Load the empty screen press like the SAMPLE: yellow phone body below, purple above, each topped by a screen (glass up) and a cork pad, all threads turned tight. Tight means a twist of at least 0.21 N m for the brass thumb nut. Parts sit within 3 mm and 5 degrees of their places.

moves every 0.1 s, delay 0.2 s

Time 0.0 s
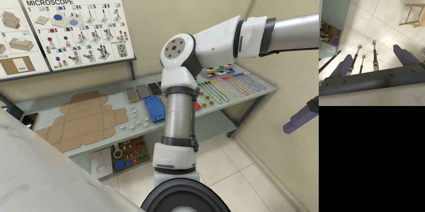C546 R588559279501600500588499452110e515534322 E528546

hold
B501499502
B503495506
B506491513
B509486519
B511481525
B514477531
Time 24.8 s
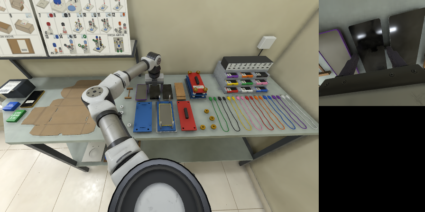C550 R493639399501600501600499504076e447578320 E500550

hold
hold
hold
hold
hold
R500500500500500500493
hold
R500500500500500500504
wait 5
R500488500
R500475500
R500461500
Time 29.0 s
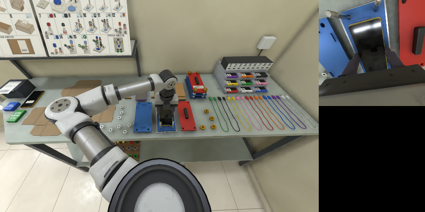C550 R509635349501600501600499502067e430576304 E500550

hold
R500500500500500500510
R500500500500500500508
hold
hold
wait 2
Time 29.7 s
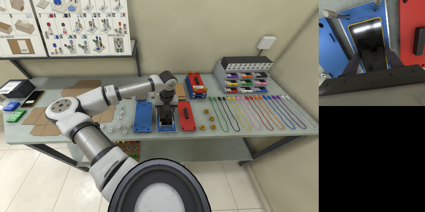C550 R509636349501600502600499502075e430576304 E500550

R500499500
R502489503
R504479508500500500493
R510475521
R516476534499499501500
R520479542
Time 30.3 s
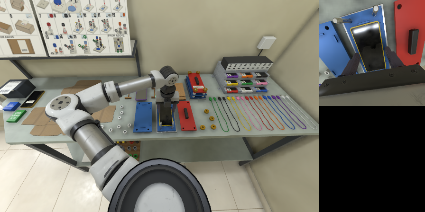C550 R511628353501600502600499502068e433572307 E500550

R522484544
R523492546
R523501547
R523510547500500500500
R522515546
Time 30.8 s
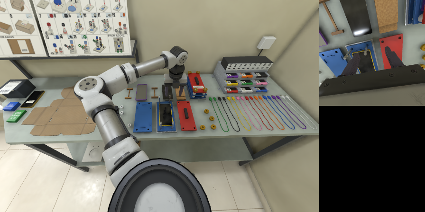C550 R523621377500600500600500502068e451568323 E500550

R521517545
R520517542
R516514533
R511510523
R505505512
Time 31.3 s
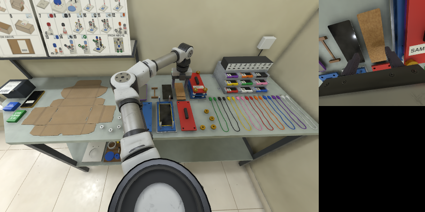C550 R534629399500600499600500502068e473573333 E500550

hold
hold
hold
R500510500
R500518500
